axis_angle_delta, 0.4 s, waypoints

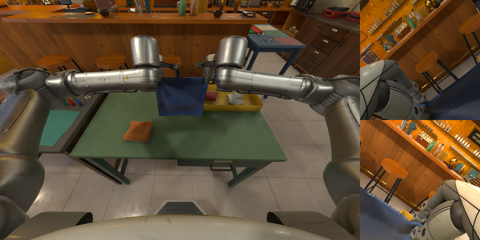R 656 -130 1102, 26 0 -97, 97 0 26, 0, tips 17 41 135, 25 56 136, 7 56 136, -11 51 132. L 656 97 1102, 26 8 -96, -97 0 -26, 0, tips 17 -40 136, 25 -55 136, 6 -54 136, -11 -51 132. Base. Head 0 50. Camera 133 0 1414, 64 0 -77, 0 -100 0

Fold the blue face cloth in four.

right position: 0.0 0.0 0.0; rotation: 0.82 -0.36 0.44 0.1; thumb: 0.3 2.1 -0.8; index: -0.3 -1.4 -0.5; middle: -0.1 -0.7 -0.3; ring: 0.0 0.1 0.0
left position: 0.0 0.0 0.0; gripper: 0.0; thumb: 0.3 -2.4 -0.8; index: -0.3 1.2 -0.5; middle: -0.1 0.5 -0.3; ring: 0.0 0.0 0.0
base: 0.0 0.0 0.0
